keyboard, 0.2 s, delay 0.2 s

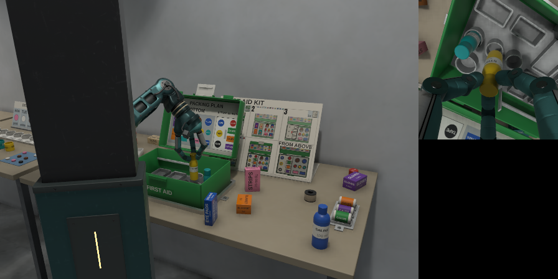R -65 449 1130, 13 99 9, -87 7 49, 17, tips 0 -15 152, 16 9 152, -15 8 152. Base. Camera 1391, -1 33 94, 100 3 0

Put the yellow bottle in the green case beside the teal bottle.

> x15
